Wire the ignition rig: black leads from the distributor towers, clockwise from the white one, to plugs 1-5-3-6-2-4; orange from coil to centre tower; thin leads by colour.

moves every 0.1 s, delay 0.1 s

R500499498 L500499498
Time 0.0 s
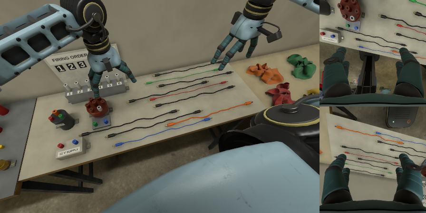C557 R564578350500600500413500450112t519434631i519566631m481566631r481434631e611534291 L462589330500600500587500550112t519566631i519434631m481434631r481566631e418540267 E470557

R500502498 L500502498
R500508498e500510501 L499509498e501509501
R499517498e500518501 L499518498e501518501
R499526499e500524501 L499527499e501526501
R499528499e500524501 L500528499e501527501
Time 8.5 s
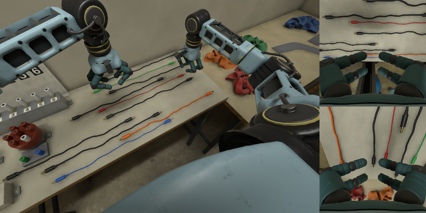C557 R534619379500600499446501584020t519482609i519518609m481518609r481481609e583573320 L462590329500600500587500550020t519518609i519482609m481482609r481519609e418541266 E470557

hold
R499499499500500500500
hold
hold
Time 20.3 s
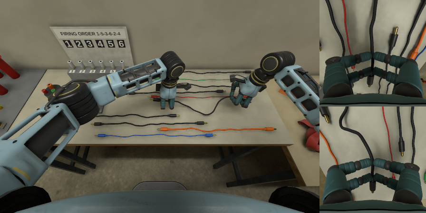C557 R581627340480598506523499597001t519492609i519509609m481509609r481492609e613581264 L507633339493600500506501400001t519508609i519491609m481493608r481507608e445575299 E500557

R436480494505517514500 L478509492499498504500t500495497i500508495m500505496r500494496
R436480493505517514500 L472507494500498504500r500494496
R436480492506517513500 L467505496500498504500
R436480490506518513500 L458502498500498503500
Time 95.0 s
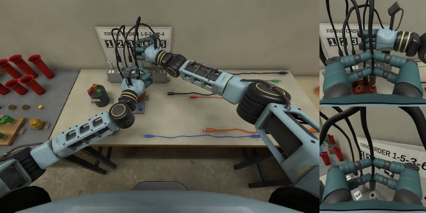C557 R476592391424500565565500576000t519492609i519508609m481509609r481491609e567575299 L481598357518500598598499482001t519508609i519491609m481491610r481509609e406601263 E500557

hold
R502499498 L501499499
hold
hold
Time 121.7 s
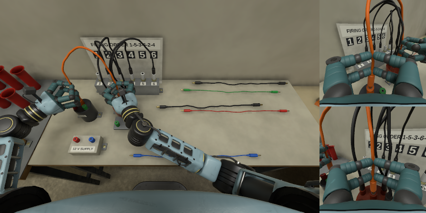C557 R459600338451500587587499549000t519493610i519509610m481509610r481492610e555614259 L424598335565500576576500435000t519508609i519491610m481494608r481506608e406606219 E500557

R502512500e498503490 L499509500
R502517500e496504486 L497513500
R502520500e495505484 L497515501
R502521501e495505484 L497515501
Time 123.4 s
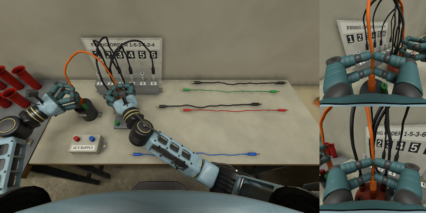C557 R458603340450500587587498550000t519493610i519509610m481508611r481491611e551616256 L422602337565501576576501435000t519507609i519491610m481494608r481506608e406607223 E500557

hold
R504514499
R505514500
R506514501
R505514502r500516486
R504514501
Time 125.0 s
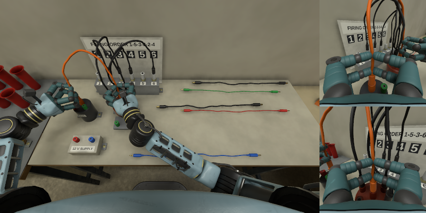C557 R459602338449500586586498551000t519493610i519509610m481508610r481491611e553616254 L422601335565501576576500435000t519507609i519491610m481494608r481506608e407606219 E500557

hold
hold
R502500499
R502499499
hold
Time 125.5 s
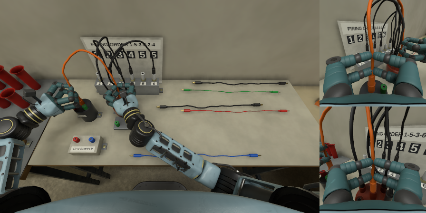C557 R459602338449500586586498551000t519493610i519509610m481508610r481491611e553616253 L423600334565500576576500435000t519507609i519491610m481494608r481506608e407606219 E500557

hold
L501499499
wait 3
L502499499500500500500
hold
hold
Rt500510492i500486488m500486488r500514487 Lt500491493i500514489m500511491r500489491
Rt500503495i500493493m500494492r500507492 Lt500498496i500507493m500503495r500496495
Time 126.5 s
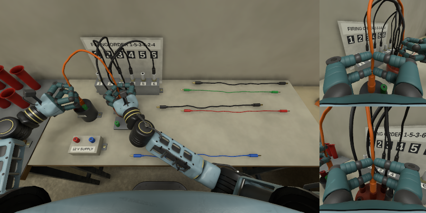C557 R459602337449500586586499551000t519493610i519509610m481508610r481491611e553616253 L423600334565500576576499435000t519507609i519491610m481494608r481506608e408606219 E500557

Rt500493498i500504498m500504497r500496497 Lt500507499i500496498m500493500r500507500
Rt500489499i500509499m500510499r500491498 Lt500511500i500491500m500488501r500512501
Rt500489501i500511501m500511500r500490500 Lt500511501i500489500m500487502r500513502
Rt500493501i500510501m500511501 Lt500507501i500490501m500489501
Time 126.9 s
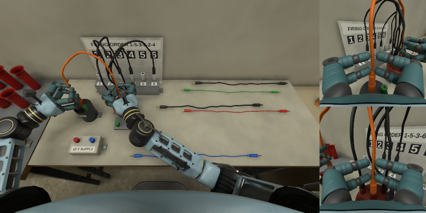C557 R459601338449500586586499551013t519485608i519514608m481512609r481486608e553616253 L423600334565500576576499435012t519515609i519486609m481487608r481514608e408606219 E500557

Rt500498501i500505501m500509500r500497501 Lt500502500i500496500m500496500r500504500
Ri500501500m500507499 Li500499500r500501500
R505503496t500501500i500498500 L500499498i500501500m500502500r500499500
R508502492 L497499494500500501500
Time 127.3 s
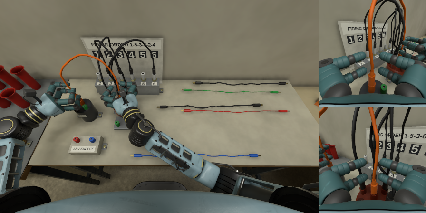C557 R459601338449500586586499551023t519481610i519520609m481519609r481481609e553616254 L423600335565500576576499435023t519519609i519480609m481480609r481520609e408606219 E500557

R513502484498500500500 L492499488i500501500
R520503471496500499500m500503499 L486499480499501502500
R527503464493500497500m500502499 L486500474498503502500
R534500468488500494500m500502499e530503489 L494502472496506504500
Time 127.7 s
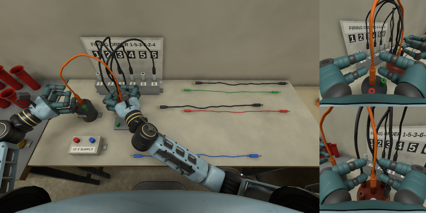C557 R463602332449503586586499551021t519482609i519518609m481521609r481481609e556616251 L419601330565502576576500435022t519519609i519481609m481482609r481519609e408605216 E500557

R537495482484499491500m500498500e531498506 L507506470494509506500
R543492498481498489500m500497500e534493521 L521509466492513508500
R550493509481496488500m500497501e539488529 L534510463491515509500
R556499514482493487500e547482530 L547511466491516510500
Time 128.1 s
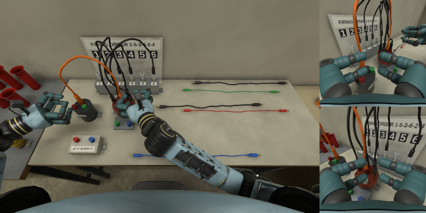C557 R475601327449523583585500552020t519482609i519518609m481520609r481481609e567616251 L422603319573512568568500427022t519519609i519481609m481482609r481519609e405601210 E500557

R559508515483491488500e553477526 L556512473491516511500
R559516515484490488500m500499500e556473520 L562513481492516512500
R558522515484490488500e556469515 L563513487492516512500
R558524514485489488500 L564513492492515513500
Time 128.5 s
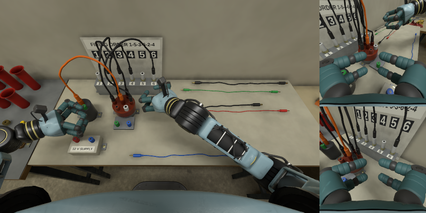C557 R495605332446546570579500561020t519482609i519518609m481519609r481481609e584610259 L440607311581528552554500416022t519519609i519481609m481482609r481519609e402596206 E500557

R560524512485488487500 L562511497492514515500
R561521511486487487500 L561510501493513516500
R562519509487486487500 L558508504493512517500
R563516508488486487500 L555508506493511518500
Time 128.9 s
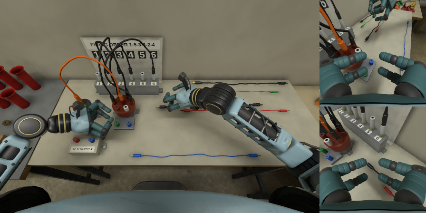C557 R515613336446565553570499572020t519482609i519518609m481519609r481481609e602597262 L461612310582546535539500408022t519519609i519481609m481482609r481519609e392593216 E500557

R563514507488486487500 L551507508493510519500e497506575
R563512506489485486500 L548507510494509520500e516517575
R563512504490485486500 L547506512495509520500
R563511503491484486500 L548504514495509521500
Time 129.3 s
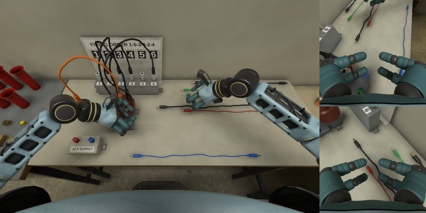C557 R537619339450579535556499583020t519482609i519518609m481519609r481481609e613585261 L479616312573566521528499404022t519519609i519481609m481482609r481519609e389594240 E500557

R563510503491484485500 L547504515496508521500
R563509503492484485500 L546503515496508522500
R562509503493485484500 L544503515497508522500
R562509502494485484500 L542503515497508522500
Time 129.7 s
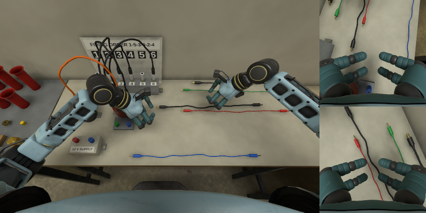C557 R559623340459590518540500592020t519482609i519518609m481519609r481481609e616579262 L494618317555583510518499402022t519519609i519481609m481482609r481519609e405600265 E500557

R562509502494484484500 L541504516498508521500
R563509502495484483500 L540506517498508521500
R563510502496484483500 L538508518499507521500
R563510502497485483500 L536510520499507521500
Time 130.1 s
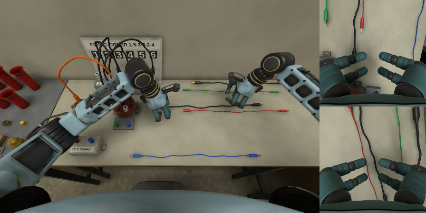C557 R581626340474596506522500598020t519482609i519518609m481519609r481481609e617575263 L508620323533594502508499400022t519519609i519481609m481482609r481519609e425596284 E500557

R560511502498485484500 L530513522500506520500
R551512502499487486500 L519519527500504518500
R540511503499489488500 L507524529501502515500
R527510502500492490500 L497525527501500510500
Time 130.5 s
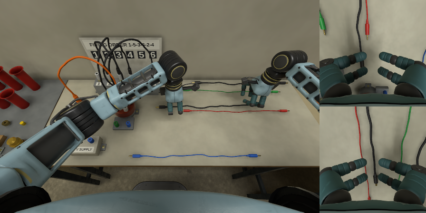C557 R601630341490599500505500600020t519482609i519518609m481519609r481481609e616573265 L517626331509600499502499400022t519519609i519481609m481482609r481519609e445587293 E500557

R517508501500494492500 L492521522501500506500
R509506500500496494500 L492515515501500503500
R505504500500497495500 L494509509501500502500
hold
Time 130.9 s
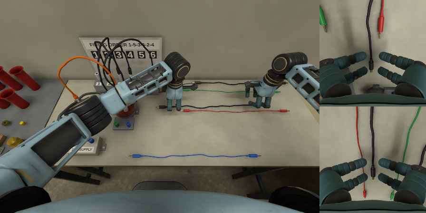C557 R608633342498600499498501600020t519482609i519518609m481519609r481481609e616573265 L515633339501600500502500400022t519519609i519481609m481482609r481519609e452583294 E500557

hold
hold
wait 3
R498499498 L498500499
R497498498 L497500499
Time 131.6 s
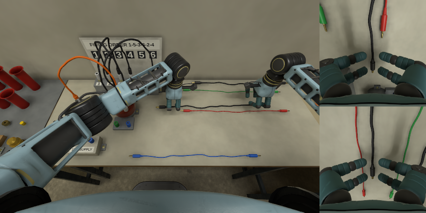C557 R608633342500600500497500600020t519482609i519518609m481519609r481481609e616574266 L515633339500600500502500400022t519519609i519481609m481482609r481519609e453583294 E500557

hold
hold
R499499499
hold
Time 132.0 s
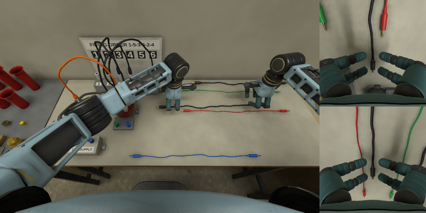C557 R608633342500600500497500600020t519482609i519518609m481519609r481481609e616574266 L514634339500600500502500400021t519519609i519481609m481482609r481519609e452583294 E500557

Rt500501500i500499500m500499500r500501500 Lt500499500i500501500m500501500r500499500
R499502499t500502499i500498499m500497499r500503499 L499502499i500502499m500502499r500498499
R500507499501500500500t500505497i500493496m500493496r500507496 L499507499t500496497i500507496m500507496r500493496
R500515498t500502498i500497498m500497498r500504498 L500514499500499500500t500498499i500503499m500503499r500497499
R500521498t500505498i500492496m500492496r500508496 L500521499t500495497i500507496m500507496r500493496
R500523498t500501500i500499500m500498500r500502500 L499522499t500499500i500501500m500501500r500499500
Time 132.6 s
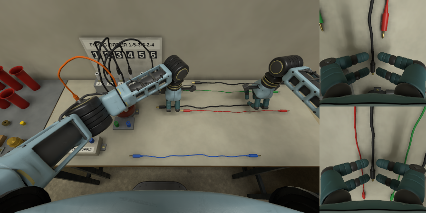C557 R608637342500600500497500600012t519485607i519514607m481514607r481486607e616574266 L515637339500600500502500400014t519516607i519486607m481486607r481514607e453584294 E500557

R500521499t500504498i500494497m500494497r500506497 L499521499500499499500t500496498i500506497m500506497r500494497
R500516499t500498502i500504503m500504503r500496503 L499515499t500501502i500497503m500497503r500503503
R499510499500500500500 L499510499
R499505498 L499505499t500502503
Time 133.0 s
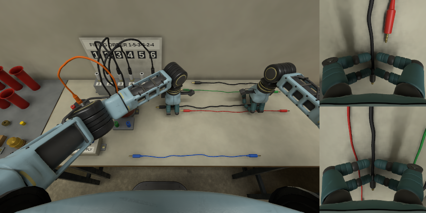C557 R608644342500600500497500600008t519487607i519512606m481511607r481489607e614577266 L515644339500600500503500400009t519514607i519488606m481489607r481512607e454586292 E500557

R499502499 Li500498502
Ri500501501
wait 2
Rt500504501i500496501m500496501r500504501 L499500499t500495500i500505500m500505500r500495500
hold
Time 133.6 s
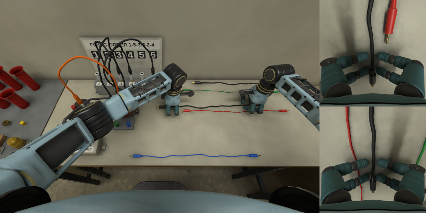C557 R608645342500600500497500600013t519485609i519515609m481515608r481486609e614577266 L515645340501600500503500400014t519515609i519485609m481485609r481515609e454586292 E500557

Rt500505500i500495500m500495500r500505500 Lt500495500i500505500
Rt500505500i500495500m500495500r500505500 L499500499t500495500i500505500m500505500r500495500
Rt500505500i500495500m500495500r500505500 Lt500495500i500505500m500499500r500501500
Rt500505500i500495500m500495500r500505500 Lt500495500i500505500m500499500r500501500
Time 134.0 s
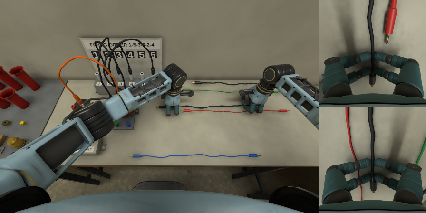C557 R608645342500600500497500600004t519490609i519510609m481510609r481490609e614577266 L515645340501600500503500400004t519510609i519490609m481490609r481511609e454586292 E500557

Rt500501500i500499500m500497500r500505500 Lt500499499i500502499m500502499r500498499
R499501499t500504497i500495496m500495496r500505496 Lt500495495i500507494m500508495r500492495
Rt500507494i500489492m500490492r500510492 Lt500492493i500512490m500513491r500487491
Rt500510491i500485487m500485487r500515487 Lt500490492i500515488m500515489r500485489
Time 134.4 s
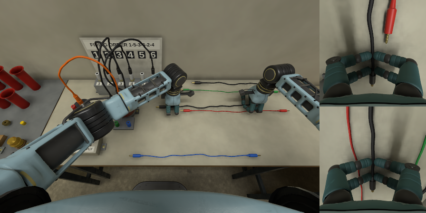C557 R608644342500600500497500600002t519492610i519510610m481509610r481491610e614577267 L515645340501600500503500400002t519508610i519491610m481490609r481510609e454586293 E500557

Ri500484488 Lt500490492
Rt500510492i500485488
hold
hold
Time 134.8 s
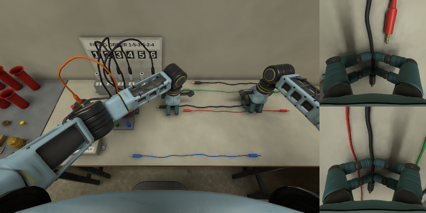C557 R608645342500600500497500600001t519492609i519509609m481507608r481494609e614577266 L515645340501600500503500400001t519508609i519491609m481491609r481509609e454586292 E500557

R499494499 L499495499
R499487499500500501500e503493501 L499488499500500499500
R497473501500501502500 L501474499500500496500
R495461503500503505500t500508495i500489492m500490493r500509493 L504464499500500492500
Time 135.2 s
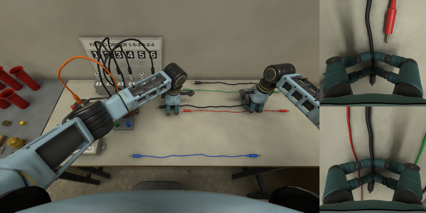C557 R608643342499600500497500600001t519492609i519509609m481507608r481494609e614577266 L515643339501600500503500400001t519508609i519491609m481491609r481510609e453586292 E500557

R492456505500506508500t500505497i500492495m500494496r500505496 L506461499501500486500
R488457508501508511500 L509465498501500481500e480502501
R479463510501511513500t500506496i500491494m500492495r500507495 L507471495501499478500
R469467512501514513500t500507495i500490493m500491494r500508494 L505476491501498477500
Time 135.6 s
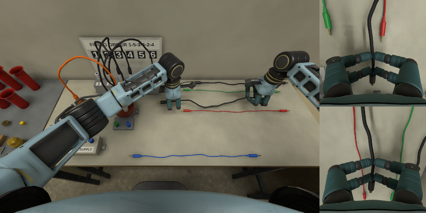C557 R606630344491600501503500600001t519492610i519510610m481508609r481493609e616573267 L517631340514599501503500400001t519508609i519491609m481491609r481510609e448586293 E500557

R459470512501517513500m500491493r500508493 L501479486501497477500
R452470511502518512500i500489492r500509493 L498481482501496478500
R447471511503519511500 L496483479501496478500
R445473511503520511500t500508494i500488491m500490492r500510492 L495484478501496479500
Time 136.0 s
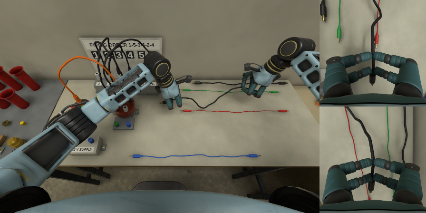C557 R594620348477597505521500598001t519492610i519509610m481508609r481493609e614573269 L519624336540592503506500400000t519508609i519491609m481491609r481510609e438592289 E500557

R444474511504521510500i500487491m500489492 L494485477501496479500
R443475510504521510500t500509492i500486489m500488490r500511490 L494485477502495480500
R443476509505521510500t500510492i500485488m500487489r500512489 L492486477502495480500
R442477507506520510500e492506508 L489487477503494480500
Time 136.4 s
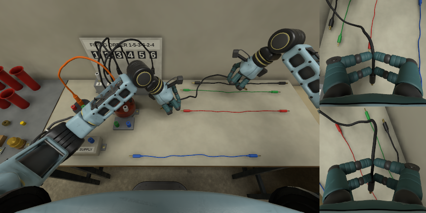C557 R575610353469594516544500590001t519492609i519509609m481507609r481493609e612575272 L518618329561579507512500401000t519508609i519492609m481491609r481510609e428600280 E500557

R442478506507520510500 L486489477503494480500
R441478504508519510500 L483490478503494480500
R442480501509519511500 L479491479504493480500
R442482498511518511500 L475493480504492481500
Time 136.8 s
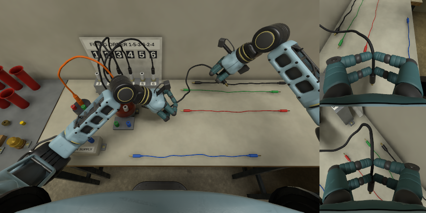C557 R555602356464588531565500576001t519492609i519509609m481507608r481494609e609577274 L515613321577562515519500402000t519508609i519492609m481491609r481510609e418606266 E500557

R442485495512517511500 L469495480505490481500e463499443
R442487492513516511500t500509493i500487490m500489491r500511491 L465497481506489481500
R443490488514515511500t500508494i500488491m500490492r500510492 L459500483507489481500
R445493485516514511500t500507495i500489493m500491494r500508494 L455502485507488481500
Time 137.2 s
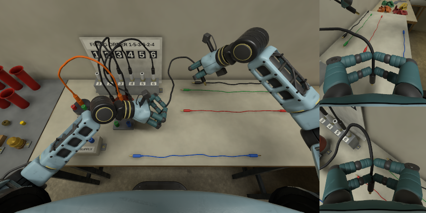C557 R535597356462578550579499561001t519492609i519509609m481507609r481494609e605581276 L505610315587542527530500405000t519508609i519492609m481491609r481510609e406607247 E500557

R447495483517512511500i500490493 L451502488507487483500
R448496483518511511500 L449502491507486484500e483477441
R449497484518511510500i500489492m500490493r500509493 L447500495507486487500e501486441
R451498485519510510500t500508494i500488491m500490492r500510492 L445498499506487489500
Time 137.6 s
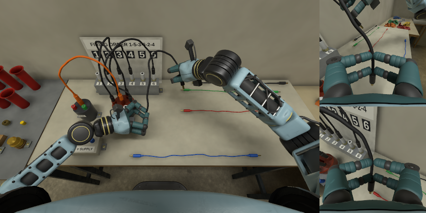C557 R517595352463562569588499548001t519492609i519509609m481507609r481493609e597590277 L490610311588521542543500410000t519508609i519492609m481491609r481510609e395599227 E500557

R454500488520509509500t500509493i500487490m500488491r500511491 L444493504506487491500
R457501491521508509500t500510493i500486489m500487490r500512490e464527490 L443488508505488493500
R460502497521508508500t500510492i500485488m500487489r500513489e465523490 L445484514503488496500
R463501503521508508500e464519492 L450481518502489497500
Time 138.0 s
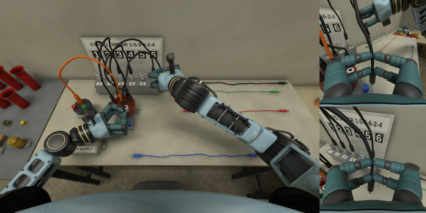C557 R500594348465540585593500538001t519492609i519509609m481507609r481494609e585601275 L470608312583508556556500417000t519508609i519492609m481491609r481510609e400597210 E500557

R467499515521509507500e461515496 L462480522502488498500
R471495527520510506500r500512489e457510500 L475480524502487497500
R477493538518511505500e452507501 L492483524503486497500
R483492544515510503500e450504501 L504486523503487497500
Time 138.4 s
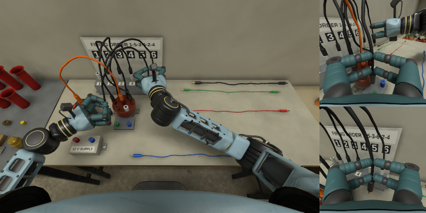C557 R488594353472516595596500528000t519492609i519509609m481507609r481494609e571606273 L456601320575504566567500425000t519508609i519492609m481491609r481510609e400596208 E500557

R489494543511508502500e456501501 L511491518503490498500
R493497537507506501500e467496504 L511495514502494499500
R497499527e478495504 L509498509
R500500518e486496503 L506500505
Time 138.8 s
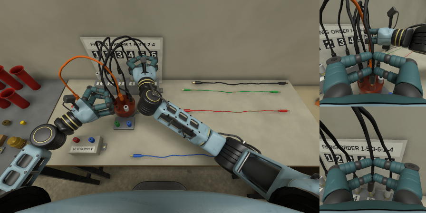C557 R482591367482501598598500518000t519492609i519509609m481507609r481494609e556607273 L458597327566500575575500434000t519508609i519492609m481491609r481510609e399597212 E500557

R501500510e492499501 L504500502500499500500
R502500504t500509493i500487490m500489491r500511491 L503500500
Rt500507496i500491494m500492495r500507495
Rt500506497i500493495m500494496r500505496
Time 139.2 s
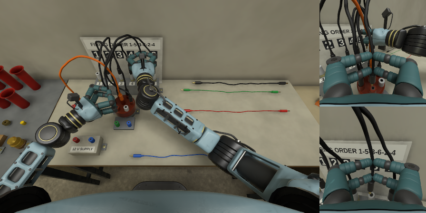C557 R482591372483500599599500517000t519492609i519509609m481507609r481494609e552606274 L459597329565500576576500435000t519508609i519492609m481491609r481510609e398598214 E500557

hold
Rr500506495
hold
R503499499
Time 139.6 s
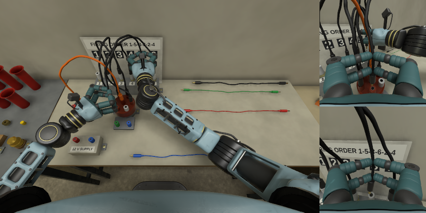C557 R482591372483500599599500517001t519492610i519509610m481508609r481493609e552606274 L459597329565500576576500435000t519508609i519492609m481491609r481510609e398598214 E500557

R504499499 L502499499
L503499499
hold
hold
